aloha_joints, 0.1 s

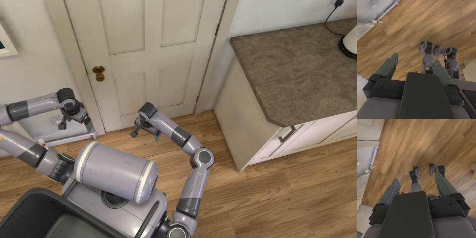R joints 96 -6 -82 77 -86 98 -97, 396 79 943, 0 0 -100, 0 -100 0, 94. L joints 22 116 -2 134 -57 86 -140, 262 350 999, 2 -3 -100, 5 -100 3, 94. Torso joints 297. Camera -87 -218 2166, 45 15 -88, 48 -87 9
[0.378, 2.027, -0.030, 2.333, -0.994, 1.508, -2.436, 1.00, 1.667, -0.102, -1.434, 1.340, -1.506, 1.716, -1.688, 1.00, 0.297]

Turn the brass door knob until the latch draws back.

[0.427, 2.012, -0.086, 2.296, -0.977, 1.461, -2.328, 1.00, 1.667, -0.103, -1.434, 1.339, -1.506, 1.716, -1.688, 1.00, 0.297]
